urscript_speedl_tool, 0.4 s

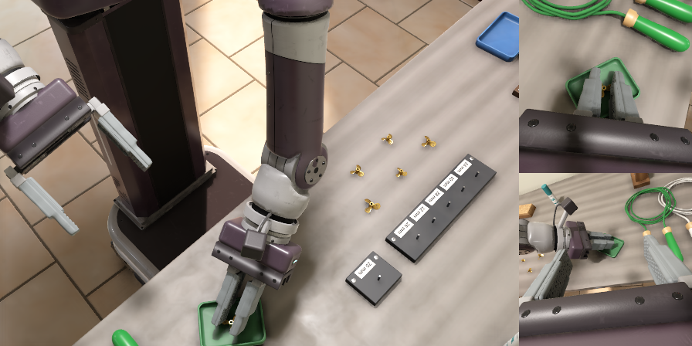R -174 514 334, 67 51 -54, -68 12 -73, 94. L -44 696 256, -37 67 -64, -87 1 50, 16. Camera 723, -1 82 57, 100 1 0

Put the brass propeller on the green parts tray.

speedl(in_tool([0.000, 0.000, 0.000, 0.00, 0.00, 0.00]), a=5) # right
rq_move(0) # right
speedl(in_tool([0.011, -0.001, -0.009, 0.00, -0.01, 0.00]), a=5) # left
rq_move(190) # left
